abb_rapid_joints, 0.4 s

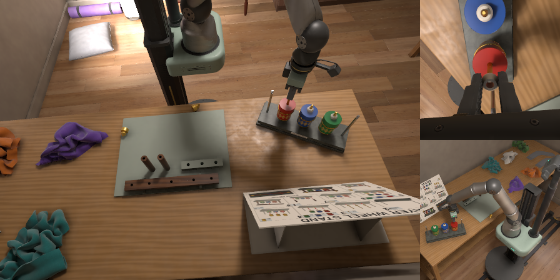R joints 31 23 -23 112 12 47 -33, 337 -356 177, 0 0 -100, -46 -89 0, 19. Torso joints 510. Base. Camera 78 -856 833, -3 47 -88, 100 -6 -6
MoveAbsJ [31.4,23.1,-22.7,111.6,11.7,47.4,-33.0], vmax, fine, tool0;
g_MoveTo 19.2;
Set_torso [509.9];
Set_base [0.0,0.0,0.0];

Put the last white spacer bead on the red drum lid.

MoveAbsJ [31.7,23.8,-22.4,111.9,12.2,46.3,-33.4], vmax, fine, tool0;
g_MoveTo 9.3;
Set_base [-0.1,0.0,0.0];
